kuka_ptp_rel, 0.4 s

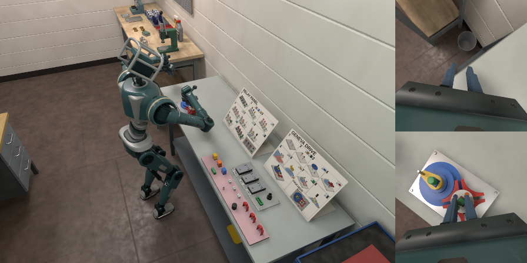R joints 57 22 -67 118 -135 94 48, 424 3 77, 38 24 -89, 53 -85 0, 17. L joints 66 71 -64 94 -116 77 49, 526 469 103, 37 19 -91, 45 -89 -1, 26. Torso joints 391. Base. Camera -525 -1359 1270, 44 60 -66, 80 -60 -1

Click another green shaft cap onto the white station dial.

R: PTP_REL {A1 0.02, A2 -0.05, A3 0.02, A4 -0.26, A5 0.22, A6 -0.01, A7 -0.17}
R: GRIP(31.8)
L: PTP_REL {A1 -0.04, A2 -0.08, A3 -0.03, A4 -0.13, A5 -0.03, A6 -0.06, A7 -0.04}
